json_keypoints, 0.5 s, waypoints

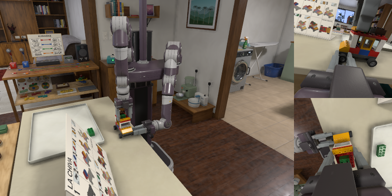R 291 -304 114, 0 0 -100, -3 -100 0, 63. L 326 -260 22, -1 -100 2, -100 1 -1, 27. Base. Camera 1193 -638 662, -80 43 -41, 47 88 1
{"right": {"points": [290.9, -303.9, 234.1, 292.5, -262.5, 114.0, 290.1, -345.5, 114.1]}, "left": {"points": [327.5, -139.7, 20.2, 302.6, -259.3, 22.0, 349.4, -259.9, 22.3]}, "base": [0.0, 0.0, 0.000]}

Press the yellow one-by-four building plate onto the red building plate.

{"right": {"points": [291.4, -304.6, 228.5, 292.6, -267.8, 108.6, 290.7, -340.9, 108.4]}, "left": {"points": [327.6, -139.7, 20.4, 316.2, -259.6, 21.2, 336.2, -259.8, 21.4]}}
